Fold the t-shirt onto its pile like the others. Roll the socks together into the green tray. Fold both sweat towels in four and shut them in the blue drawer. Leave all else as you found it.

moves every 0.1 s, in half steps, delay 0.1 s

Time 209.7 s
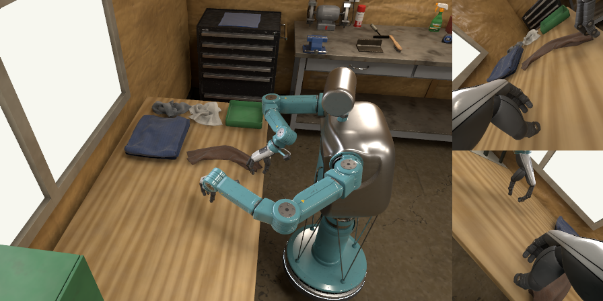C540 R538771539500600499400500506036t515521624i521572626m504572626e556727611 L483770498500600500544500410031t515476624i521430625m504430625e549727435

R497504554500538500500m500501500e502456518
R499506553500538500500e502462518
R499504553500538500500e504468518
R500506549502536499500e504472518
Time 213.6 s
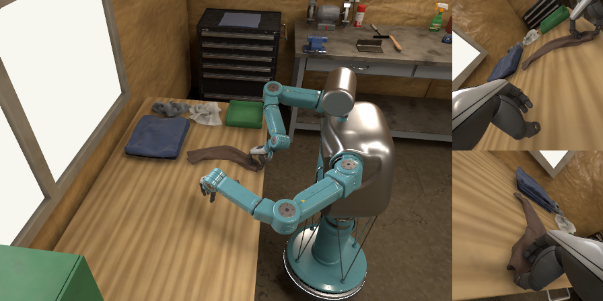C540 R538786564499600500423499564035t515522624i521572625m504572625e557716617 L483770498500600500544500410031t515476624i521430625m504430625e549727435

R502506499t501518495i500487497m500493498
Rt501512497m500495499
Rt500503499i500496499m500497500
R502504499t500497502i500501501m500499501
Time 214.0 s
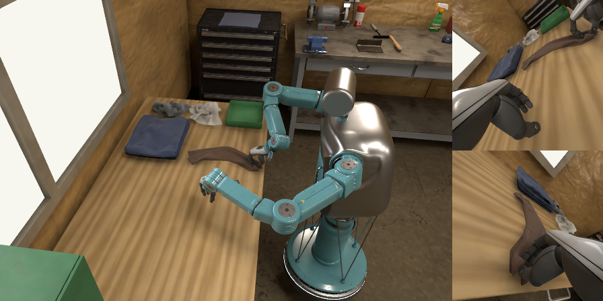C540 R538787564499600500423500564008t516540620i521561623m504565623e557716617 L483770498500600500544500410031t515476624i521430625m504430625e549727435

Rt499494503i500503502
R502506499t499494502m500501501
R500506500m500500501
Rt500497501
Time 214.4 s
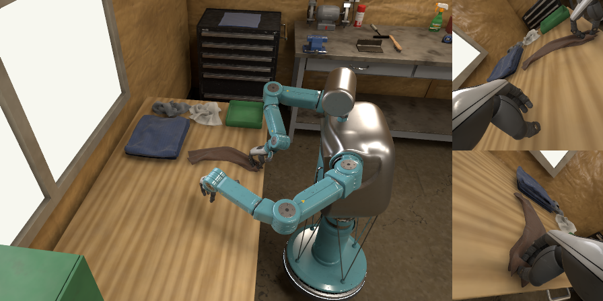C540 R538787564499600500423499564013t516534623i521561624m504565624e557716617 L483770498500600500544500410031t515476624i521430625m504430625e549727435

Rt500498501i500503501m500500501
Rt500496501i500505501m500502501
Rt500494501i500507502m500504502
R502504499t500493501i500507502
Rt500494501i500507502m500504502
Ri501507501m500504501
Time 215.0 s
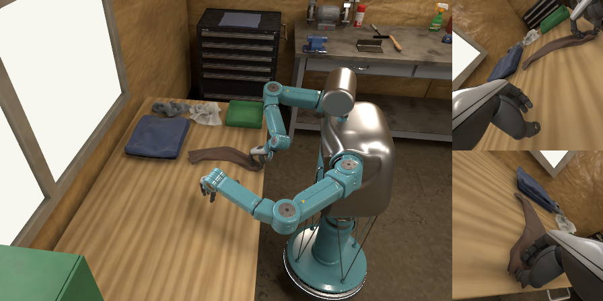C540 R538787564499600500423500564023t515527624i521564625m504566625e557716617 L483770498500600500544500410031t515476624i521430625m504430625e549727435

Rt500499500i501507501m500504501
Ri501507501m500504501
Rt500502499i500504501m500502501
Rt500503500
R499508503t500508499i500497500m500499500
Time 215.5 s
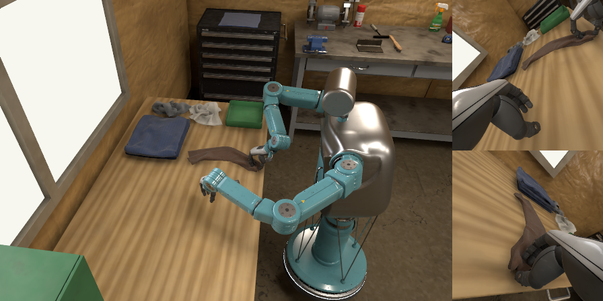C540 R538786564499600500423500564026t515526624i521567625m504567625e557716617 L483770498500600500544500410031t515476624i521430625m504430625e549727435

Rt501514496i500493498m500496499
R501506502t501517495i500490498m500495499
Rt501509498i500494499
Rt501508497i499494498m500496499
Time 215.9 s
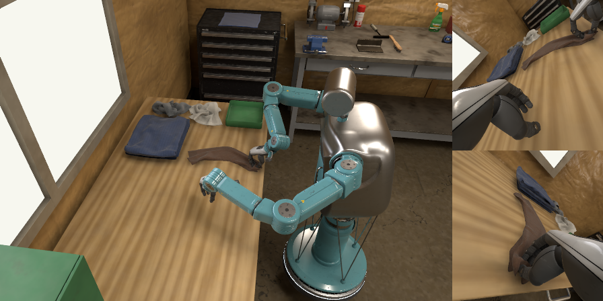C540 R538787564499600500423499564006t516541621i521560623m504563624e557716617 L483770498500600500544500410031t515476624i521430625m504430625e549727435

R502506499t500504499i499496499
Rt500500501i500499500m500499500
Rt499497502i500501501m500500501
R502506499t499496502i500502501
Rt500496501m500500501
Rt500497501
Rt500496501i500503501m500501501
Ri501505501m500503501
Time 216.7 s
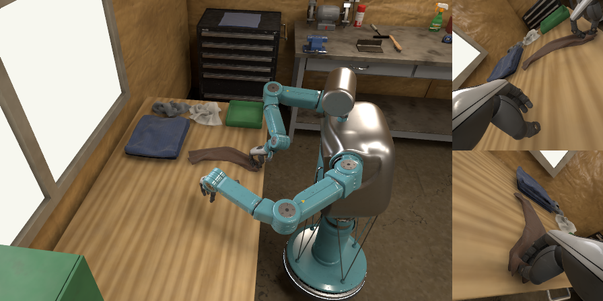C540 R538787564499600500423499564008t516537623i521559624m504561624e557716617 L483770498500600500544500410031t515476624i521430625m504430625e549727435

Rt500502500i500502501m500501501
Rt501508498i500498500m500499500
Rt501514495i500494498m500497499
R500506500t502520491i500489496m500494498
Rt502519491i499488495m500493498
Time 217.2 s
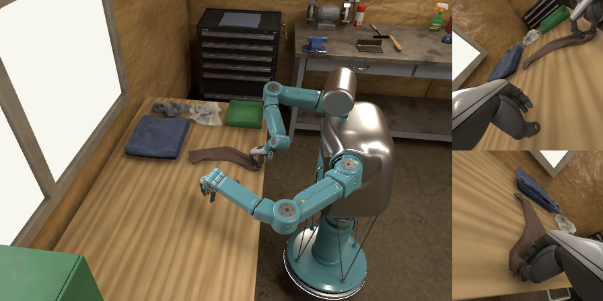C540 R538787564499600500423499564003t516542622i521558623m504561624e557716617 L483770498500600500544500410031t515476624i521430625m504430625e549727435

Rt503526486i499483493m501491497
R502506499t504528485i499482492m501491497
Rt504529484i499481491m501491496
Ri499480491m500491496
Ri501479491m500490496
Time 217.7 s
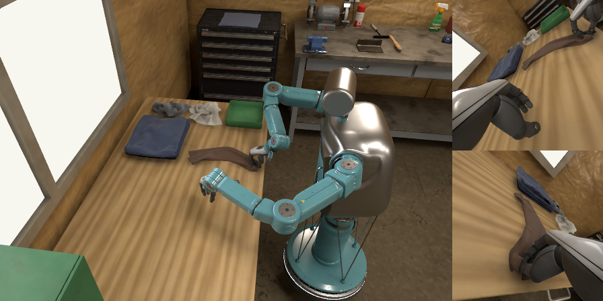C540 R538787564499600500423500564000t515543622i519558623m505558623e557716617 L483770498500600500544500410031t515476624i521430625m504430625e549727435

Rt506529483
Rt505530483
Ri502478490
hold
Rm501490496
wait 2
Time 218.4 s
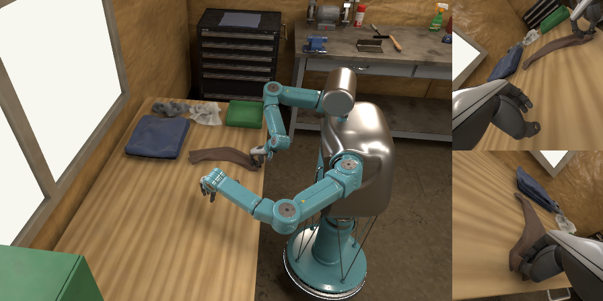C540 R538787564499600500423499564000t516543622i520558624m504557624e557716617 L483770498500600500544500410031t515476624i521430625m504430625e549727435

R498500501499500496500
R497498503496500493500
R495490504490500489500
R494480506487500486500t504531482
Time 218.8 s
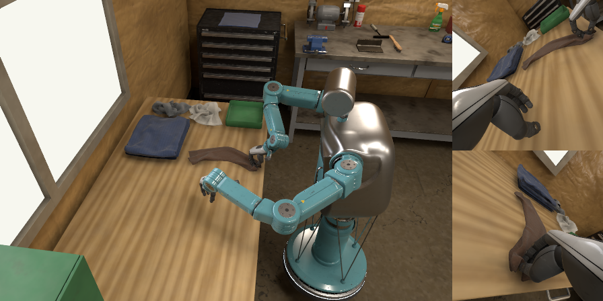C540 R537786565503600498423503564000t516543622i520557624m505557624e557716618 L483770498500600500544500410031t515476624i521430625m504430625e549727435

R490476508485500482500
R488478508482500479500
R487482511480500477500
R489486510480500477500
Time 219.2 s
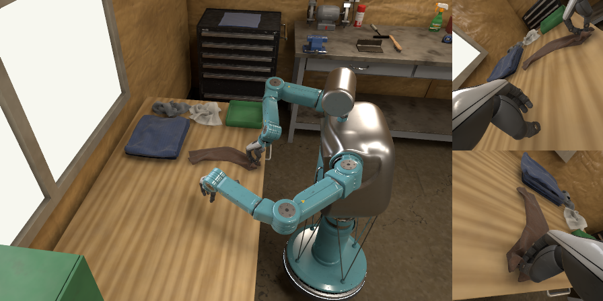C540 R536782566517598486425521563000t516543622i520557624m505557624e560715625 L483770498500600500544500410031t515476624i521430625m504430625e549727435

R491488510482500477500
R490488508482500477500
R490492508480500477500
R490496508480500477500
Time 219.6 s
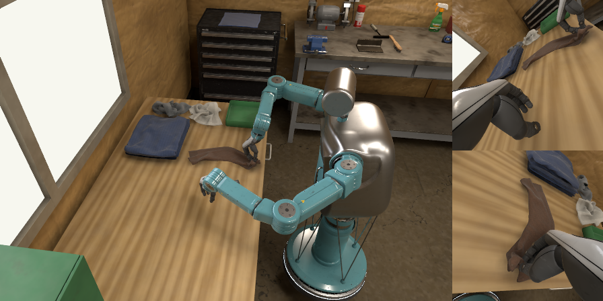C540 R534779567533591473430542558000t516543622i520557624m505557624e563716632 L483770498500600500544500410031t515476624i521430625m504430625e549727435

R490498508480500477500
R489500510482500477500
R489502510482500479500e505512509
R491506510482500479500e504512507
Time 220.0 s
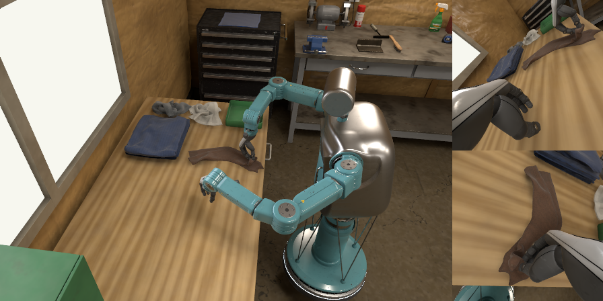C540 R533778568547579461439561551000t516543622i520557624m505556624e565719636 L483770498500600500544500410031t515476624i521430625m504430625e549727435

R488506508480500477500
R488508508480500477500
R489512510482500477500
R491512510482500479500
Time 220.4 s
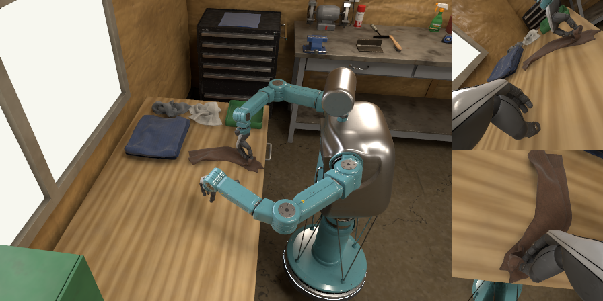C540 R531779570559564451451577541000t516543622i520557624m505556624e566723637 L483770498500600500544500410031t515476624i521430625m504430625e549727435

R492512507483500480500
R492512507485500482500
R494510506489500487500
R497506503494500494500
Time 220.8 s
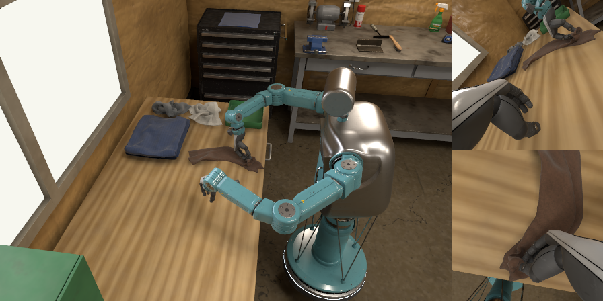C540 R529781571567549444462587531000t516543622i520557624m505556623e565728635 L483770498500600500544500410031t515476624i521430625m504430625e549727435

R498502501499500496500
Rm500491496
R500502500
Rt504532482
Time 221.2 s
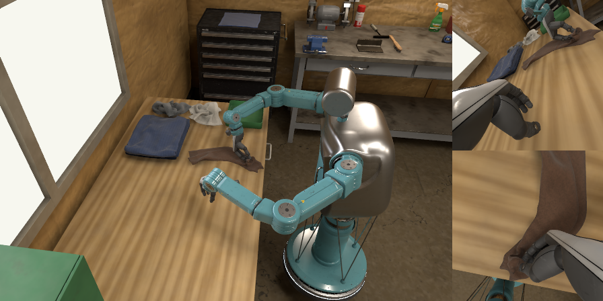C540 R529781571568546444465589530000t516543622i520557624m504556623e565729634 L482770498500600500544500410031t515476624i521430625m504430625e549727435

hold
Ri500478490
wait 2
Rt504527486i501482492m500492496
Rt503521491i501486495m500495498
R500498500t502518492i500487495
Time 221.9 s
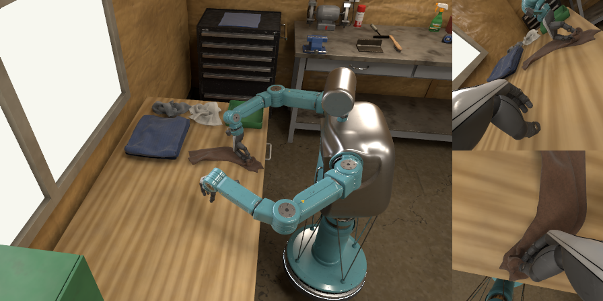C540 R529781572568547444465588530000t516543622i522557624m504556624e565729634 L483770498500600500544500410031t515476624i521430625m504430625e549727435

Rt500508497i498494498m500498500
Rt500496501i499500500m500502501
Rt500492501i500503501m500503501
Rt500489501i501506501m500506501
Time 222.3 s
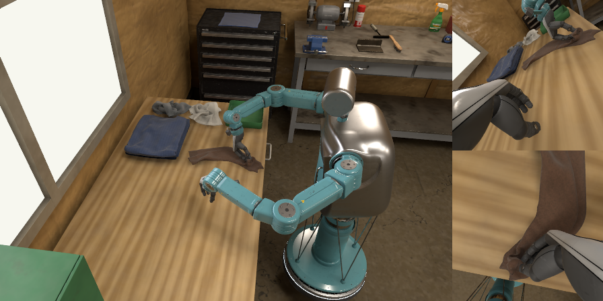C540 R529781572568547444465588530002t515540623i520557625m504557625e565729634 L483770498500600500544500410031t515476624i521430625m504430625e549727435

hold
Rt500496500i500502500m500502500
Rt500499500
Rt500498500i500502500m500502500
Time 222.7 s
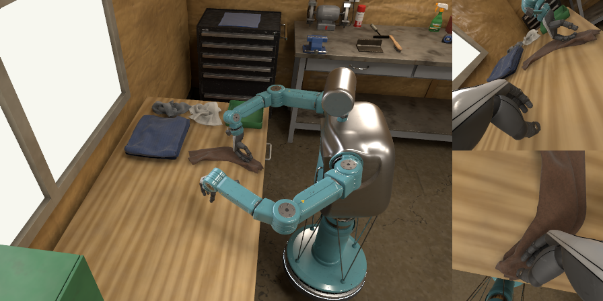C540 R529781572568547444465588530015t515531624i521562625m504562625e565729634 L483770498500600500544500410031t515476624i521430625m504430625e549727435

R500498500
Rt500497500i500504500m500504500
hold
Rt500498500i500502500m500503500
hold
Rm500502500
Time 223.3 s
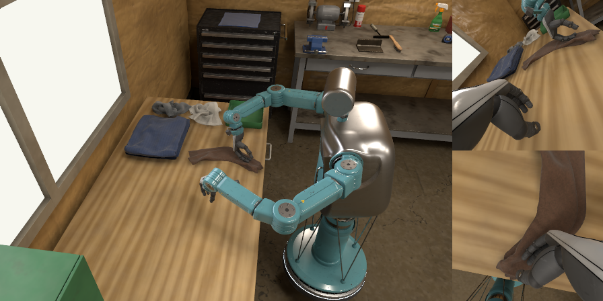C540 R529781571568547444465588530023t515528624i521566625m504566625e565729634 L483770498500600500544500410031t515476624i521430625m504430625e549727435

hold
Rm501502500
Rm501502501
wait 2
R496496501501500504500
R493492504504500507500
R487484511508500512500m499501500
R484478514512500517500m499500500
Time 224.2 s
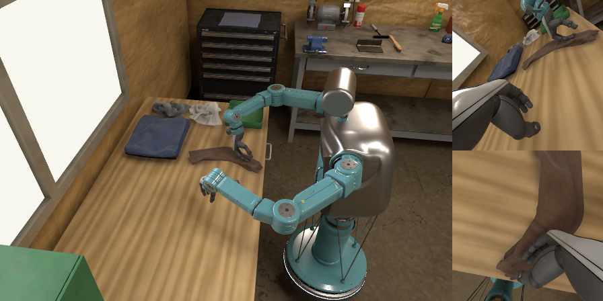C540 R529780572567549444462587532024t515528624i521566625m505567626e565728635 L483770498500600500544500410031t515476624i521430625m504430625e549727435

R485474511518500521500
R490472508521500525500t500498501i500502500m500501500
R499472503522500526500
R504472499521500525500t500497500i500503500m500502499
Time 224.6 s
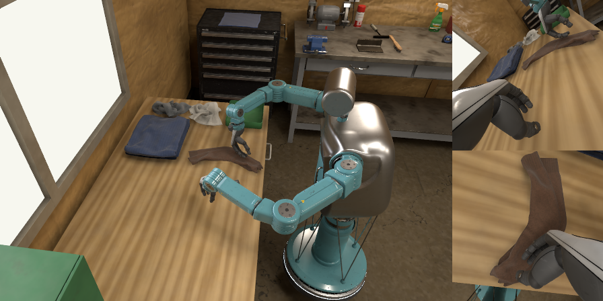C540 R525776575559565451450576541025t515527624i521566625m504568626e565722636 L483770498500600500544500410031t515476624i521430625m504430625e549727435

R508472493521500525500t500497500i500503500m500502500e503460503
R509474490522500526500t500498500i500502500
R511476490522500526500t500496500i500504500m500504500
R513480489521500525500t500498500i500502500m500502500
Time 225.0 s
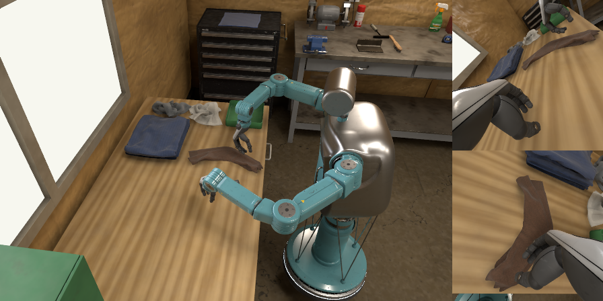C540 R526770574544581462437558552031t515524625i521570625m504570625e566714637 L482770498500600500544500410031t515476624i521430625m504430625e549727435

R513484489521500525500t500496500i500504500m500504500
R514490487521500525500
R520496483521500525500
R525502479521500525500
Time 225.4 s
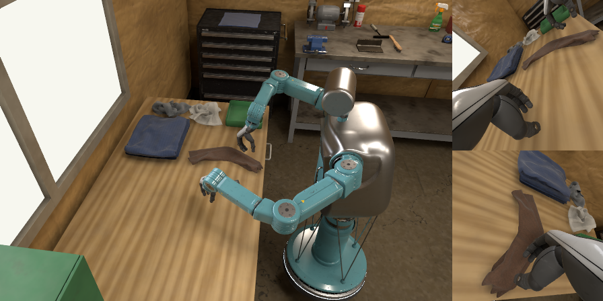C540 R528767572528593476428537559038t515520625i521574625m504574625e565709635 L483770498500600500544500410031t515476624i521430625m504430625e549727435

R531510475521500525500
R538514468520500523500e478484448
R538518468518500521500e478486442
R535518471517500518500e481484443
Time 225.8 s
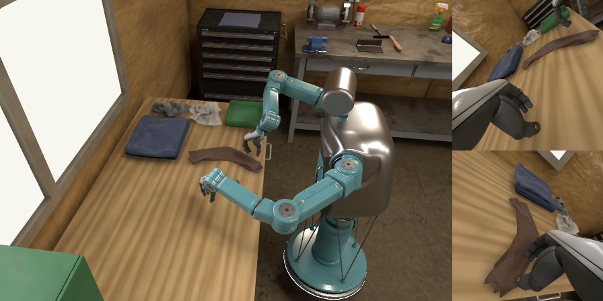C540 R534769568511599490424514563040t515520625i521574625m504575626e562706627 L483770498500600500544500410031t515476624i521430625m504430625e549727435

R526514478511500513500e487482449
R516510486507500508500e492484465
R507506496e498488482
R504502499e500494494
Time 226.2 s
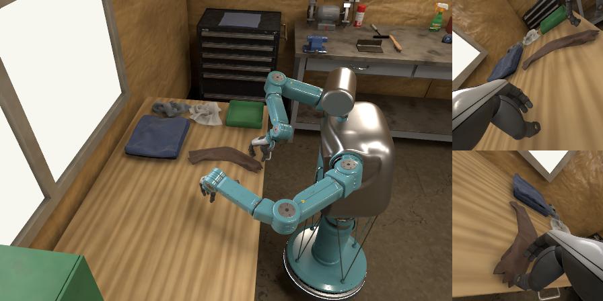C540 R539772563500600499423500564040t515520625i521574625m504575626e559702617 L483770498500600500544500410031t515476624i521430625m504430625e549727435

Re500502500
hold
hold
B496500500
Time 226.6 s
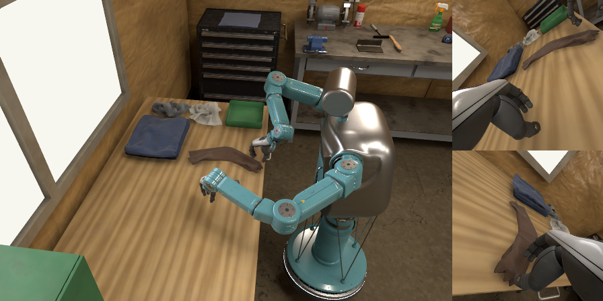C540 R539773563500600499423500564040t515520625i521574625m504575626e558702616 L483770498500600500544500410031t515476624i521430625m504430625e549727435

B485500500
B473500499
B471501499
B481501499
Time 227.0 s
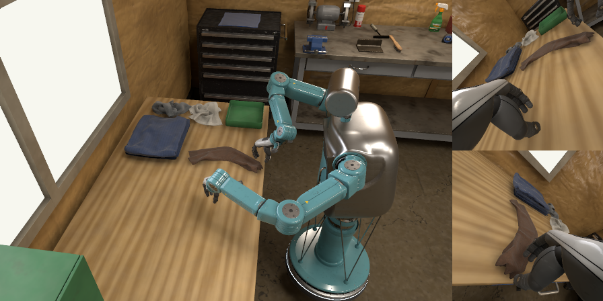C540 R545773562500600499423500564040t515520625i521574625m504575626e564702615 L488770497501600500544500410031t515476624i521430625m504430625e555727434

hold
hold
hold
hold
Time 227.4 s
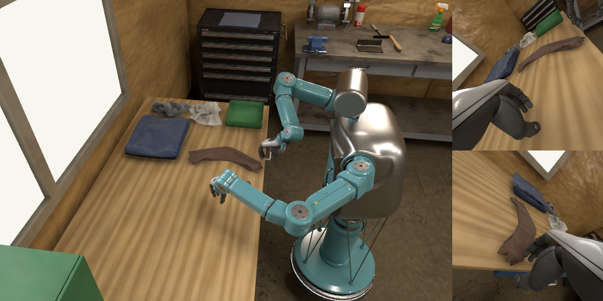C540 R550773561500600499423500564040t515520625i521574625m504575626e569702614 L493770496500600500544500410031t515476624i521430625m504430625e560727433

hold
hold
R498500501t500499500
R498500501501500502500t500498500i500502500m500502500
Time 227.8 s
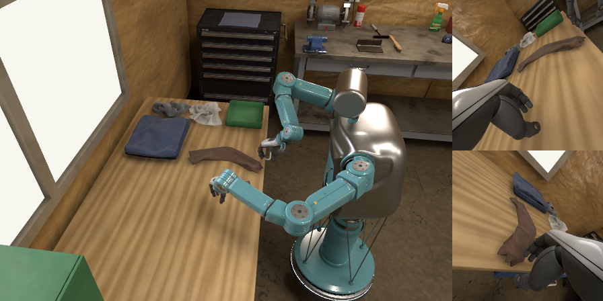C540 R550773561500600499423500564040t515520625i521574625m504575626e569702614 L493770496500600500544500410031t515476624i521430625m504430625e559727434

R496500499503500503500t500497500i500503500m500503500
R494500500504498505500i500502500m500502500
R491500499506498506500t501495500i500504500m500504500
R489502499507500508500t501498500i500502500m500502500
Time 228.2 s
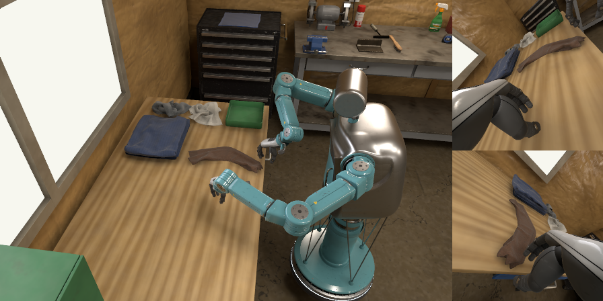C540 R549772562497600501423497563045t515517625i521577625m504577626e569702614 L493770496500600500544500410031t515476624i521430625m504430625e559727434

R489504499507500508500t500494500i500506500m500506500
R491504499507498508500t500498500i500502500m500502500
R494504500507498508500t500493500i500506500m500506500
R494504500508498510500t500498500i500502500m500501500
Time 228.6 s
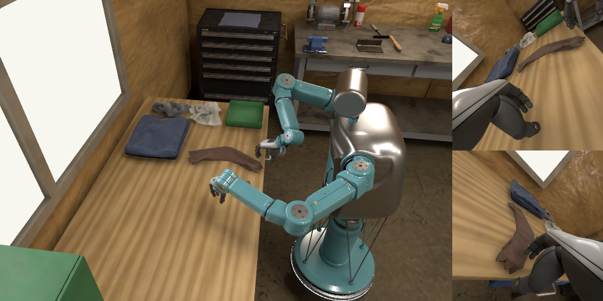C540 R547773562491599507423489563054t515512625i521582625m504582626e568702610 L493770496500600500544500410031t515476624i521430625m504430625e559727434

R493506498508498510500t500493500i500506500m500506500
R493508498508498510500t500498500i500502500m500502500
R494508500508500510500t500493500i500507500m500507500
R496508499508500510500t500498500i500502500m500503500
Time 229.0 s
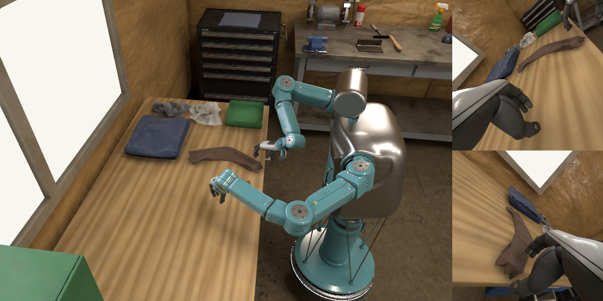C540 R545774562484598512423480561064t515507625i521586625m504586626e567703606 L493770496500600500544500410031t515476624i521430625m504430625e559727434

R497510497508498510500t500493500i500506500m500507500
R497510497508498510500t500497500i500503500m500503500
R497512499508498512500t500494500i500506500m500506500
R499512498508498512500m500503500
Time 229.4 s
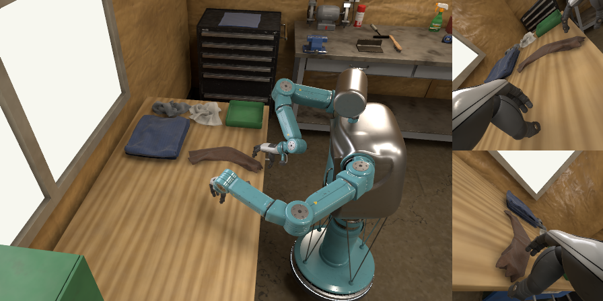C540 R544776561477596517425471559076t515501625i522592626m504593626e566704602 L493770496500600500544500410031t515476624i521430625m504430625e559727434

R499512498510500509500t500494500i500506500m500505500
R499514496510500509500i500503500e495522479
R499516498510498511500t500495500i500504500m501505500e495530480
R501518497508498512500i499503500e495532480
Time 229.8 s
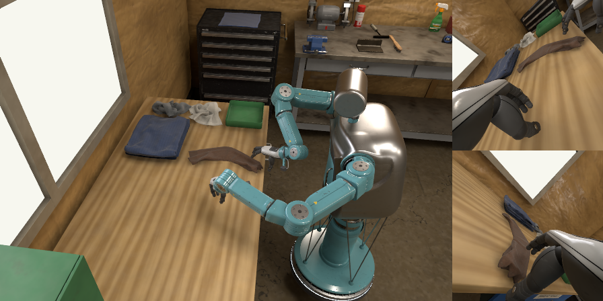C540 R543779561469592524427461556088t515495625i522598626m504598626e566707597 L493770496500600500544500410031t515476624i521430625m504430625e559727434

R501526497508498512500t500496499i499504499m500505499e498528469
R503538497510498511500e499526460
R501540497511498513500t500497499i500503499m500504500e502524455
R503538497508498512500t500499500i500502500m500501500e502522457
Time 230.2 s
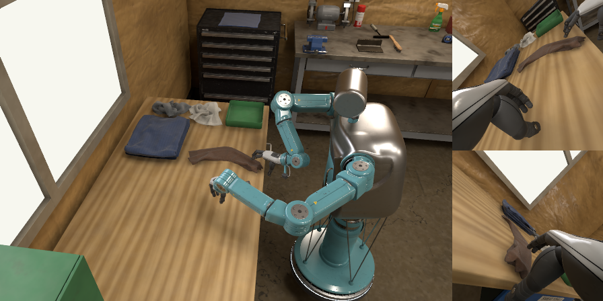C540 R543785561461587529430451552096t515491624i521603625m504603625e565713591 L493770496500600500544500410031t515476624i521430625m504430625e559727434

R501530497504498507500t500498500i500502500m500502500e502516470
R502520499503500503500e502510480
R500508500501500502500e501506491
hold
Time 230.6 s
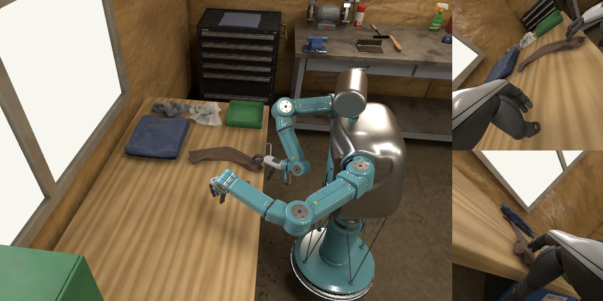C540 R543790561456584532432446549096t515488623i521605625m504605625e565717584 L493770496500600500544500410031t515476624i521430625m504430625e559727434

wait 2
R500500500
R500502500
R503506501499498498500
R503510501e499512509
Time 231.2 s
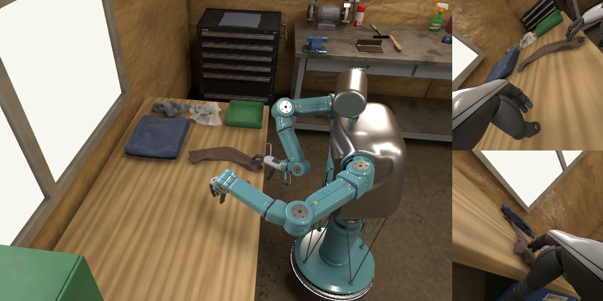C540 R543791561456584532432446549096t515488623i521604625m504605625e565717584 L493770496500600500544500410031t515476624i521430625m504430625e559727433

R501510502499498498500e498516513
R501510502499498498500e498516513
R502510499497496499500e498512513
R502510499497496499500e499510511
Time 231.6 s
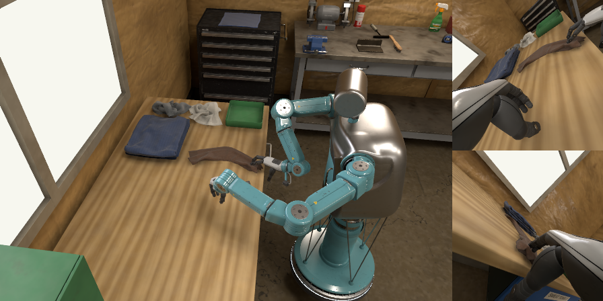C540 R544793561457585530430447548096t515488623i521604625m504605625e565720586 L493770496500600500544500410031t515476624i521430625m504430625e559727433

R501508502499498498500e500508506
R501506502499500498500
hold
hold
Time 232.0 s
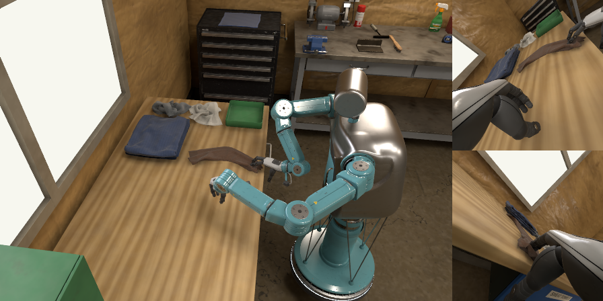C540 R544794561457586529429448548096t515488623i521605625m504606625e565722587 L493770496500600500544500410031t515476624i521430625m504430625e559727434

hold
R502502499i501500500m500499500
R504502499t500502500
R506502498499498498500i500498501m500497501
R508500497t500503501i500497501m500496501
R508500497i500496501m500495501e501494491
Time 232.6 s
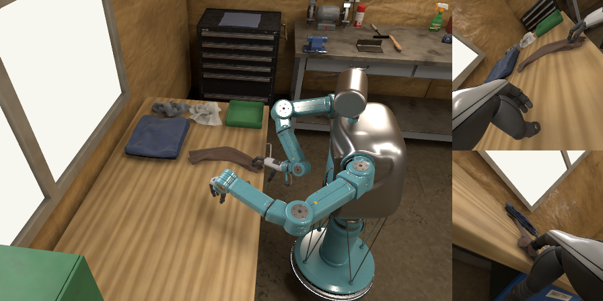C540 R545794561457586529429448548096t515490623i521605625m504606625e565722587 L493770496500600500544500410031t515476624i521430625m504430625e559727434

R509500497t500503501i500498501m500497500e502492487
R509500497i500495501m500495500e501492489
R510500499t500505501m500499500e501494491
R508498499t500517503i499487503m500494501e501494491
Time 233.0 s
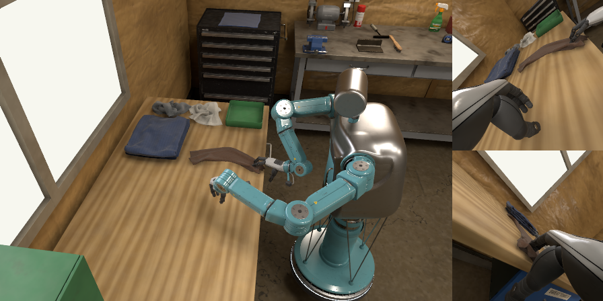C540 R546794560457586529429448547095t515493625i521603625m504603625e565720585 L493770496500600500544500410031t515476624i521430625m504430625e559727434

R506498498t500503499i500494500m500495500e501498496
R506498498m500495500e501498496
R506500498t500495498i500502499m500496500e502496493
R506498498t500500499i500503500m500495500e502494493
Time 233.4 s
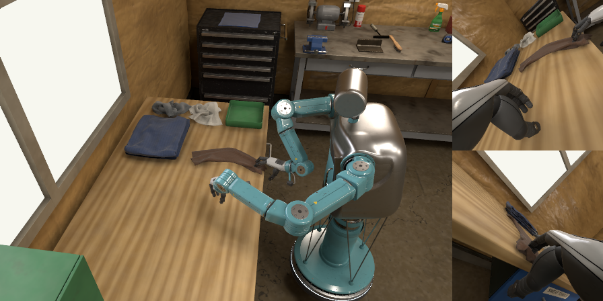C540 R548793560457586529429448547083t515501625i521598625m504599625e565720584 L493770496500600500544500410031t515476624i521430625m504430625e559727434

R506498498t500507501i500493501m500497500e501496496
R504498499t501520501i499483502m500494500e501496496
R504498499t500503500i500495500e501496496
Rt500498499i500497499m500495500e501496496
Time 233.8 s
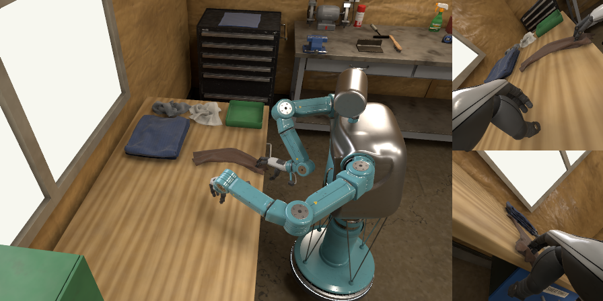C540 R549793559457586529429449547074t515506625i521594626m504596625e566718583 L493770496500600500544500410031t515476624i521430625m504430625e559727434

R504500499t500500499i500498500
R504498499t501517499i500488501m500493500
R504498499t500502500i500495500m500495500
Rm500495500
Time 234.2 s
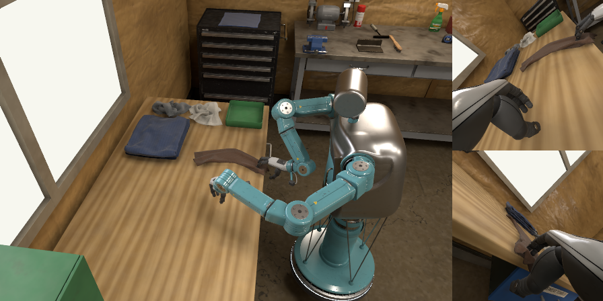C540 R549792559457586529428449547064t516512625i521591626m504591625e566718582 L493770496500600500544500410031t515476624i521430625m504430625e559727434

R504500499t499494500i500498499m500495500
Ri500495500e502494493
R504498499t500502500i500494500m500495500
R504498499i500494500m500495500
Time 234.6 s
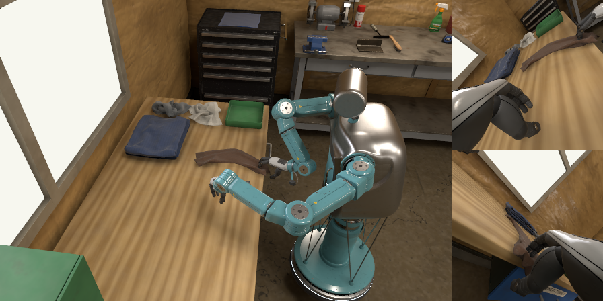C540 R550792559457586529428449547062t515510625i521587625m504587625e566717582 L493770496500600500544500410031t515476624i521430625m504430625e559727434

Rt500504500i500495500m500495500
R504500501t500503500i500495500m500495500
R504498501t500504500i500495500m500495500e502494493
R504498499i500495500m500495500
